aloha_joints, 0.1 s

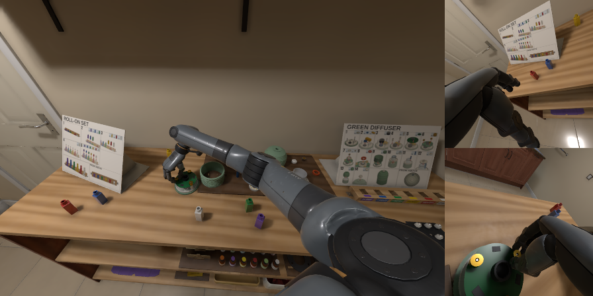R joints 63 24 -46 54 93 -79 -71, 646 -44 61, -1 0 -100, -19 98 0, 10, tips 17 34 123, 25 62 125, 6 58 124, -13 40 66. L joints -6 57 37 135 67 -99 20, 427 428 291, -1 1 -100, -100 0 1, 96, tips 17 13 122, 29 -106 123, 6 -107 125, -18 -107 121. Torso joints 704. Base. Head -25 38. Camera 128 -36 611, 71 -34 -62, -43 -90 0
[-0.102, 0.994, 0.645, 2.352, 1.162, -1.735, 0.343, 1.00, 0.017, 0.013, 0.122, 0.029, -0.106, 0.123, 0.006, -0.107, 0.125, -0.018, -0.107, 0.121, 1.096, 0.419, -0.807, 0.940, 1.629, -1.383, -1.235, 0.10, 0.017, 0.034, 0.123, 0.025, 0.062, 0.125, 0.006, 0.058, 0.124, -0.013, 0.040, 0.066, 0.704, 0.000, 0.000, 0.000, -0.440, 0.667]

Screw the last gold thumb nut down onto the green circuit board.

[-0.102, 0.994, 0.646, 2.355, 1.162, -1.736, 0.346, 1.00, 0.017, 0.013, 0.122, 0.029, -0.106, 0.123, 0.006, -0.107, 0.125, -0.018, -0.107, 0.121, 0.984, 0.529, -0.816, 1.209, 1.507, -1.203, -0.842, 0.00, 0.018, 0.044, 0.121, 0.025, 0.057, 0.124, 0.006, 0.055, 0.123, -0.013, 0.040, 0.063, 0.704, 0.000, 0.000, 0.000, -0.438, 0.667]
